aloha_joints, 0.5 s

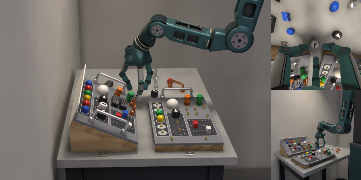R joints -16 4 99 -9 -65 -166, 460 90 915, -1 0 -100, -100 -4 1, 43, tips 0 -30 152, 25 15 152, -26 15 153. Torso joints 824. Base. Camera -84 1463 1546, 34 -85 -40, -93 -38 1
[-0.273, 0.072, 1.731, -0.157, -1.131, -2.894, 0.29, 0.000, -0.030, 0.152, 0.025, 0.015, 0.152, -0.026, 0.015, 0.153, 0.824, 0.000, 0.000, 0.000]

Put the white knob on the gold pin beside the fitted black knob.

[-0.259, 0.079, 1.680, -0.143, -1.075, -2.915, 0.29, 0.000, -0.030, 0.152, 0.025, 0.015, 0.152, -0.026, 0.015, 0.153, 0.824, 0.000, 0.000, 0.000]
